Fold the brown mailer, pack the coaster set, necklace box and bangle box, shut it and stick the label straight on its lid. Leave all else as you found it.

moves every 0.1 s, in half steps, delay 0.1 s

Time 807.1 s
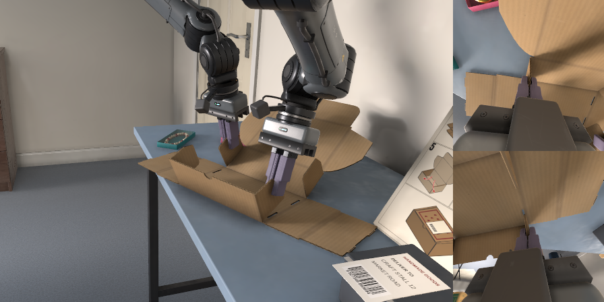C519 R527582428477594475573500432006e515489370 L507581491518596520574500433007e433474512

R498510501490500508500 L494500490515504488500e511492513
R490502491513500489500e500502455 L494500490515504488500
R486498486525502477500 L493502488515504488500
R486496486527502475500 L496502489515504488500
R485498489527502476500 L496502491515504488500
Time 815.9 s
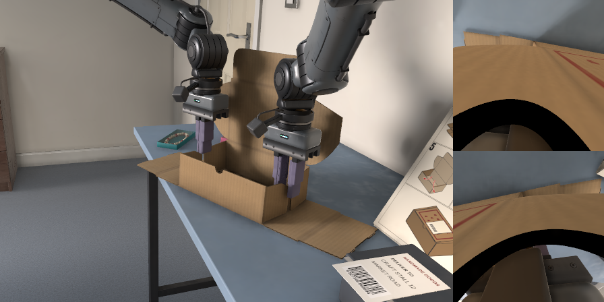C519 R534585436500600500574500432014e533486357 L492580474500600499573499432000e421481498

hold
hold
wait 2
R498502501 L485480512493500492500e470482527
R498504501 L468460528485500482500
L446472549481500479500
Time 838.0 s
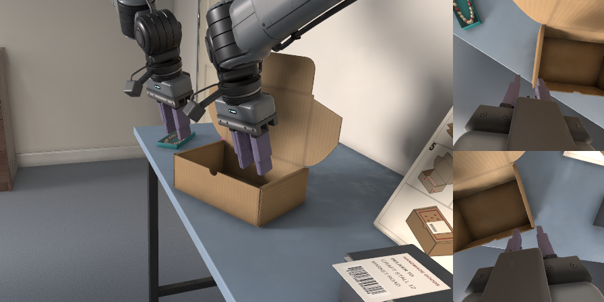C519 R516568423525596513563494423033e539476345 L478567467517596522567505426034e426474523

B497543429
B497544426
B497544425
B497543427
B497540432
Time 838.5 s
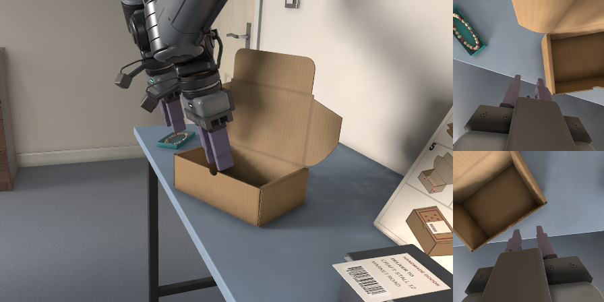C519 R500568427527596506540495408033e501476345 L476567480522596517545505411034e441474548

B497537437
B497533445
B497527455
B498520465
B499513477
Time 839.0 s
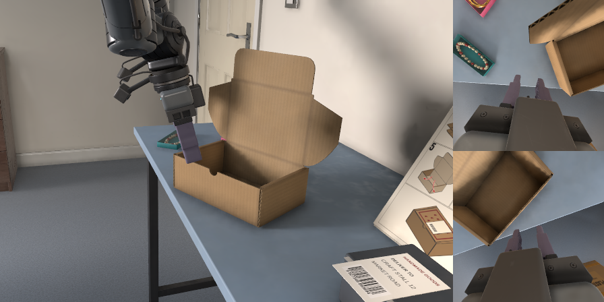C519 R488568433528596500518495402033e471476353 L476567490525596511523506403034e458474564

B499506490
hold
hold
hold
hold
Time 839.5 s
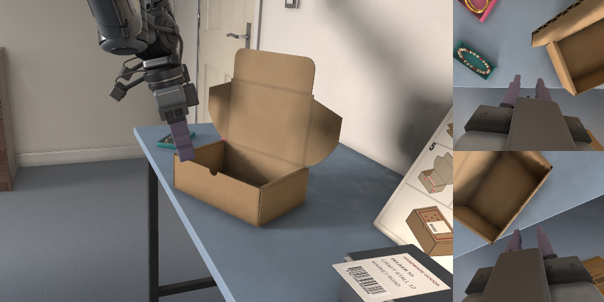C519 R486568434528596498514494401033e466476356 L477567491526596510519505402034e461474567

hold
hold
R541500484499488498500 L456500515499508503500
R583498470497472497500 L423500534500514506500
R596498465494454496500 L458502562501516508500
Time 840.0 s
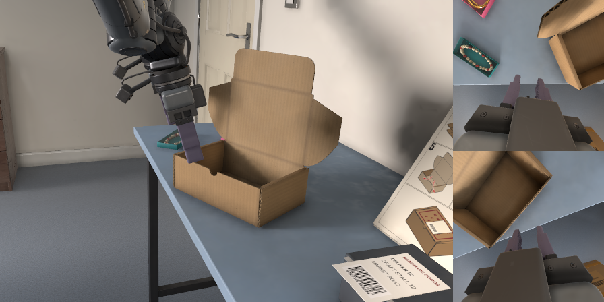C519 R492568432529596499520493402033e466475354 L470567494524597509515506401034e462473568

R594498465494438496500 L512504579498518507500e479452566
R595498469493432494500 L545504588498518507500e474448566
R595498467493432494500 L564502580499516509540e480454553
R592498466493432494500 L569502576499516509540
R591498464493432494500 L571504577500516506540
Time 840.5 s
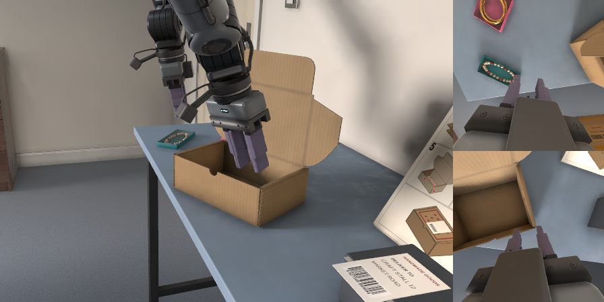C519 R518567422531594511571485431033e474467346 L478568515519598505498506400034e459461583

R590498467493432494500e559466492 L569504578501516508540
R590498467493432494500 L570502575499516509540
R592498466493432494500 L571502577498516507539
R582498468493436494500 L569504578501518508500
R549498483494462496500 L569504576501518508500e530478505
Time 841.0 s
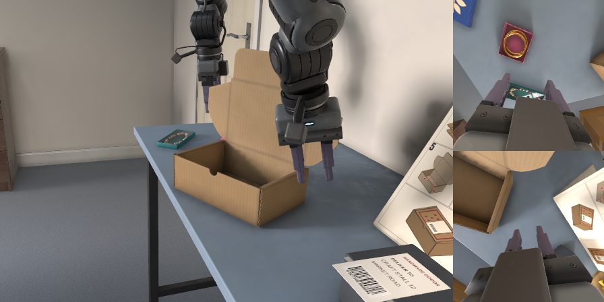C519 R543567413525594524597477490033e489458344 L497569537512599502482505402076e461452590

R517498493497488499500 L570502575498516507500e533480502
L567502579498516507500e532484498
L569502576501516508500
L572502575501516508500
L570504575498516507500
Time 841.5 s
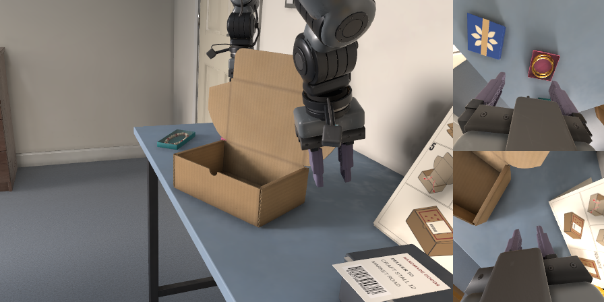C519 R547566411523594525597476501033e493457345 L517570558505600501466502406094e470447590

L569504578500516506500
L569502576500514506500
L572502575501508504500
L567502572
L539502545
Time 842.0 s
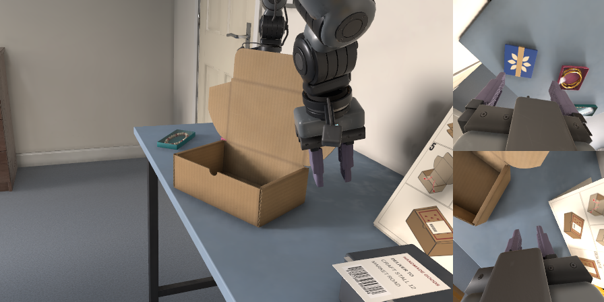C519 R547566411523594525597476501033e493457345 L536571579500600500455500411094e482448582

L512500515500500500500
hold
hold
hold
hold
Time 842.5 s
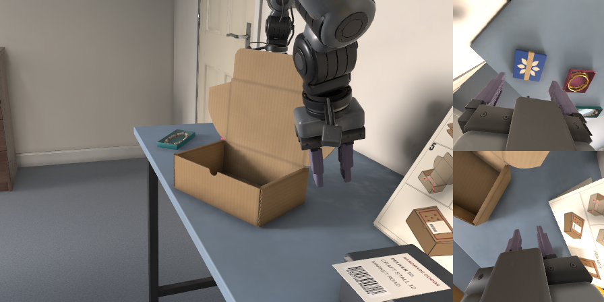C519 R547566411523594525597476501033e493457345 L540571582500600500455500411094e487449578

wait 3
R500506500e502504499 L500506500e503500503
R500518500e502518499 L500518500e503514503
R500532500e500532500 L500534500e499532503
R500542500e500540500 L498544501e498542501
R500542500e500542500 L500540500e499542503
